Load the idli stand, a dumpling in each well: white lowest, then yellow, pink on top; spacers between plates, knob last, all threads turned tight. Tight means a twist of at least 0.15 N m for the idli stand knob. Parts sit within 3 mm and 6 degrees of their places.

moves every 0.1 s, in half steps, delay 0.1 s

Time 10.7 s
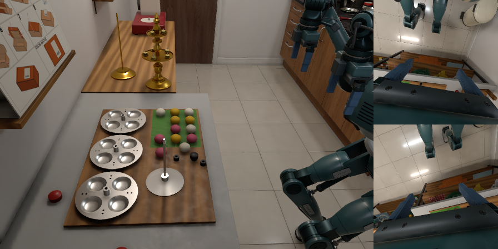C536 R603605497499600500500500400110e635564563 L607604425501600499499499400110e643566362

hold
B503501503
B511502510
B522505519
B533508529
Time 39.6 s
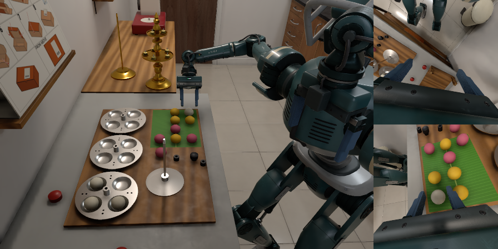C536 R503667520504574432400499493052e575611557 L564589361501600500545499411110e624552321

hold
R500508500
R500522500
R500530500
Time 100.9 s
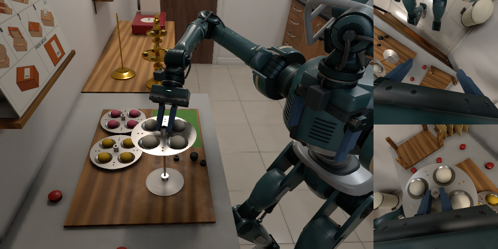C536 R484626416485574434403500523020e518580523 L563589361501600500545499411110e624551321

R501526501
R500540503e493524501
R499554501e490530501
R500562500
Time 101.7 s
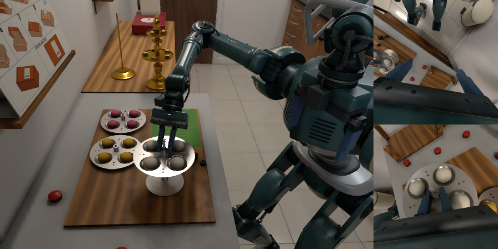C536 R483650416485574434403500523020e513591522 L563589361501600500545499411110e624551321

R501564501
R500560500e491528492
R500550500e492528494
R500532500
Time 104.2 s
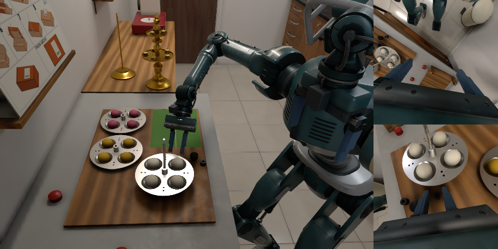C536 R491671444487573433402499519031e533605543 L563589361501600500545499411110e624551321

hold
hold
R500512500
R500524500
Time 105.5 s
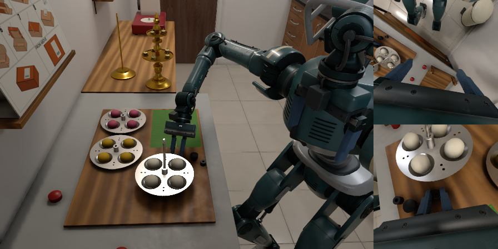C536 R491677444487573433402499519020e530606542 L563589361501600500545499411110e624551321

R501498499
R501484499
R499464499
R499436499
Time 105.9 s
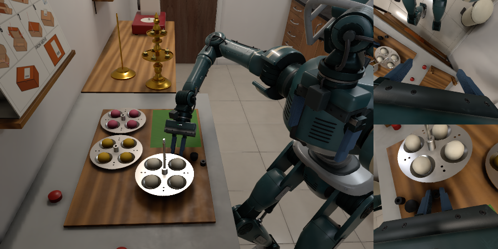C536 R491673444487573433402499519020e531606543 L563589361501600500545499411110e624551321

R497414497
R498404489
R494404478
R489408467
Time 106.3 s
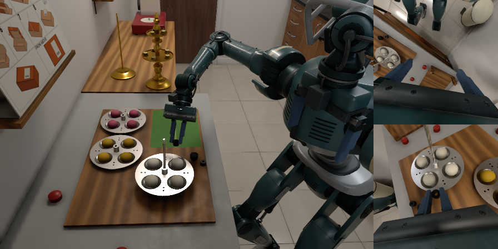C536 R491653442487573434402499519020e534604544 L564589361501600500545499411110e624551321

R488412457
R486416448
R481422439
R477442429
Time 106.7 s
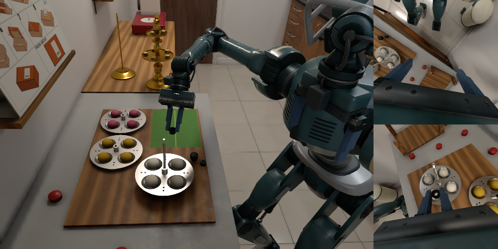C536 R488634431487574434402499519020e524598536 L564589361501600500545499411110e624551321

R477460424
R481480437
R487496458
R493502480
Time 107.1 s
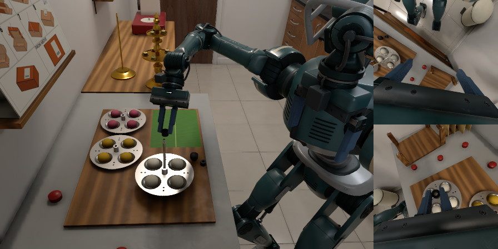C536 R484629417487574434402500519020e515592525 L563589361501600500545499411110e624551321

hold
hold
hold
hold
R500510500
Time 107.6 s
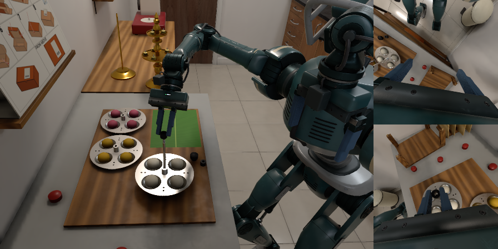C536 R483629416487573433402500519020e515592524 L563589361501600500545499411110e624551321

R500524500
R500542500
R500558500
R499576501
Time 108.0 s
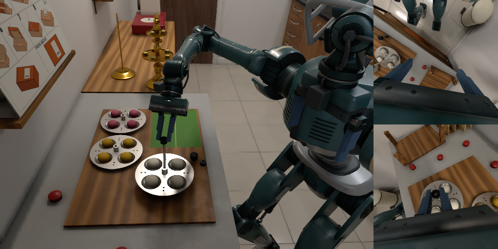C536 R483638416487573433402500519020e514595524 L564589361501600500545499411110e624551321

R499588501e495522497
R500588500e492518491
R500576500
R500554500
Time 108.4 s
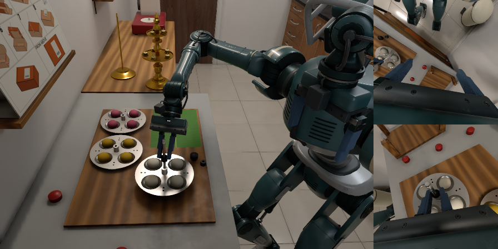C536 R483656416487573433402500519020e513600523 L563589361501600500545499411110e624551321

R500530500
R500514500
hold
hold
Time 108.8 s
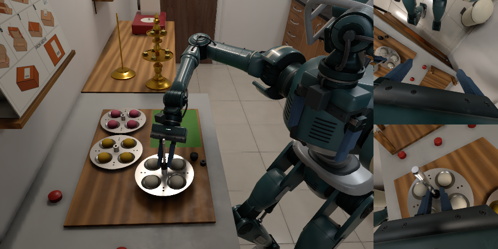C536 R483660416487573433402499519020e512601522 L564589361501600500545499411110e624551321

R500500500501500499515
hold
hold
hold
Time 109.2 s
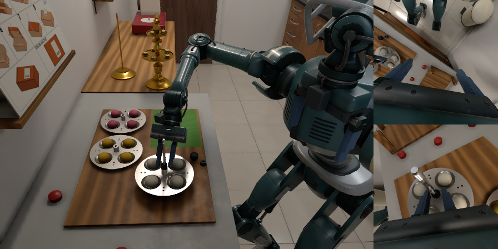C536 R483660416487574434402500519035e512601522 L563589361501600500545499411110e624551321

R500498503
R503492519
R506482540
R503474567
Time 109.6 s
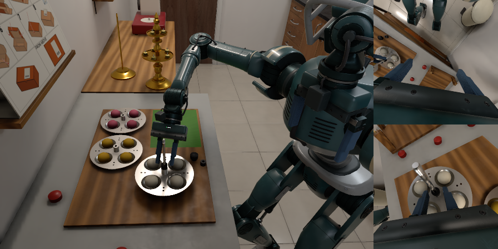C536 R484658420487574434402500519035e515601526 L563589361501600500545499411110e624551321

R492474585
R459488577
R426508558500500500500
R407522546
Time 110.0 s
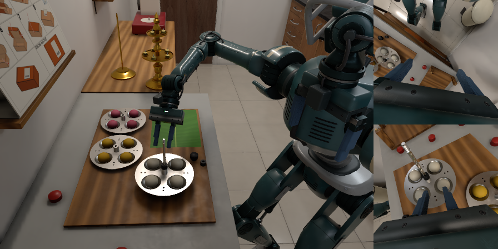C536 R475656437487573433402500519035e523603535 L564589361501600500545499411110e624551321

R402526537
R400528533
R399528534e465508461
R400528535e466510456
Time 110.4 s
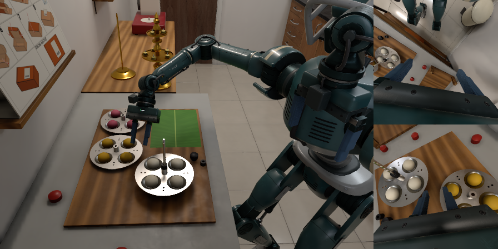C536 R453661445488573433402501519035e517605528 L563589361501600500545499411110e624551321

R406526533e462512448
R423520525e473516455
R447514518
R472508511
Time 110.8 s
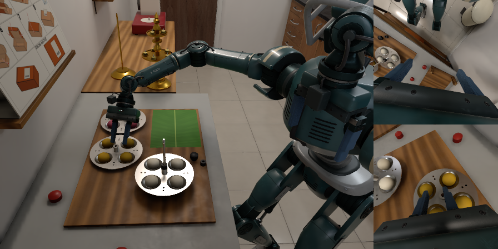C536 R437666450488573433402501519035e510608519 L563589361501600500545499411110e624551321

hold
hold
hold
R499512501
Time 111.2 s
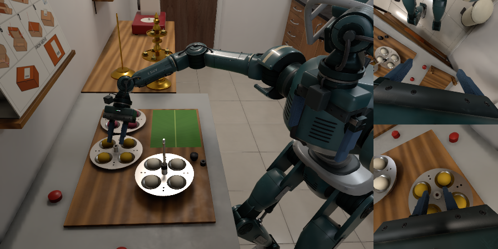C536 R436666451487573433402500519035e510609518 L564589361501600500545499411110e624551321

R499526501
R500532500
R500530500
R500518500
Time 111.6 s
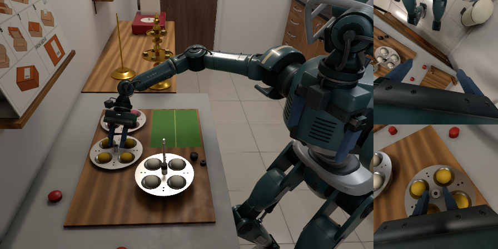C536 R436672451487573433402500519035e509612517 L563589361501600500545499411110e624551321

R500506500
hold
hold
R500500500501500501465
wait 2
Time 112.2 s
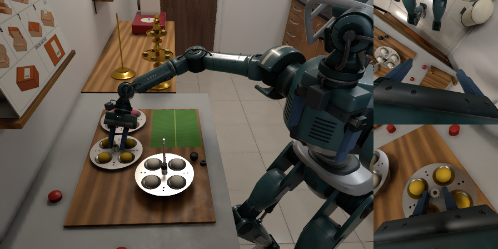C536 R436673451487573433402499519025e509612517 L563589361501600500545499411110e624551321

hold
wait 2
R499494501
R499482501
R501460499
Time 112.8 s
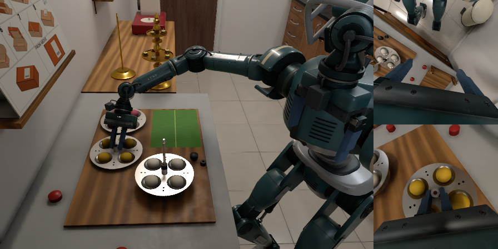C536 R436672451487574434402499519020e509611517 L563589361501600500545499411110e624551321

R503436497
R506416495
R515406490
R525406483499502499500
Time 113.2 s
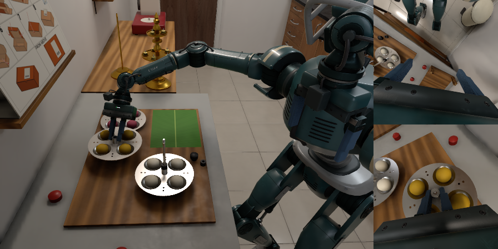C536 R437658450487574434402499519020e511605521 L563589361501600500545499411110e624551321

R534410475e516464521
R541416468497502500500e514466519
R550424463e519468521
R559432458500502500500e515474516
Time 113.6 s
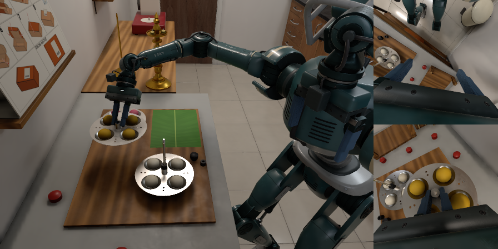C536 R445639444486573433402500521020e515597525 L563589361501600500545499411110e624551321

R564440454500504500500
R568450450
R574462448
R577474445
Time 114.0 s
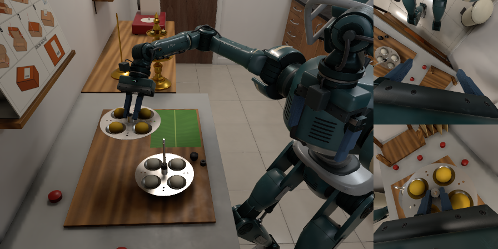C536 R460627434484573434403499523020e517593527 L563589361501600500545499411110e624551321

R578486444
R575496446e498482491
R569502452
R556504461
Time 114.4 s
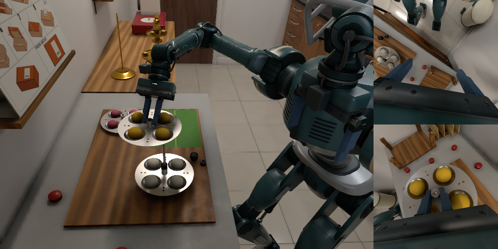C536 R476625422484574434403499523020e516590526 L563589361501600500545499411110e624551321

R536502474
R519500486
R509498495
R503498500500502500500
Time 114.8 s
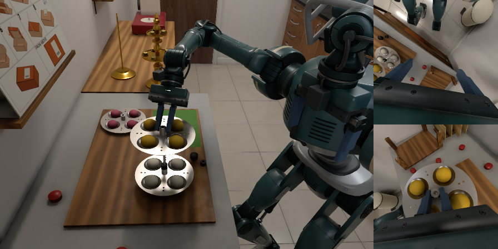C536 R483626416484574434403500523020e515589524 L563589361501600500545499411110e624551321

hold
hold
hold
R500508500
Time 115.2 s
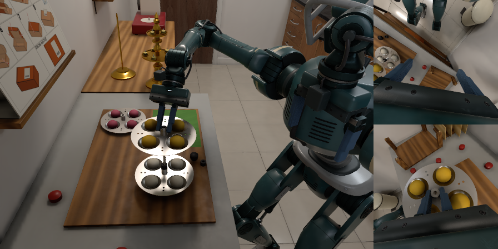C536 R484626417484574434403500524020e515589524 L563589361501600500545499411110e624551321

R500522500
R500538500
R500552500
R500564500501498501500
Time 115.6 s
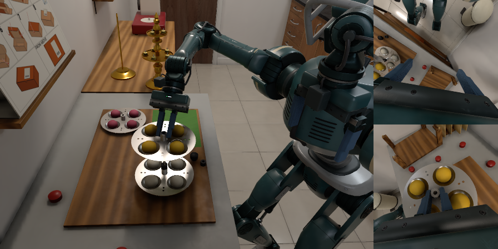C536 R483634416484574434403500524020e515591524 L563589361501600500545499411110e624551321

R500570500e495514497
R500568500500500500500e493514493
R500562500e493514493
R500548500
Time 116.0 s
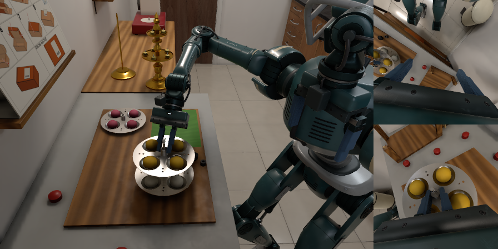C536 R483649416484574435403499523020e513595523 L563589361501600500545499411110e624551321

R500528500
R500512500
hold
hold
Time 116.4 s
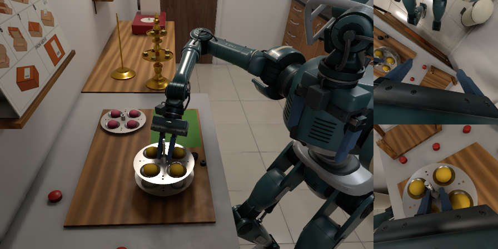C536 R483653416484574435403499523020e513596522 L563589361501600500545499411110e624551321

R500500500500500500511
hold
hold
hold
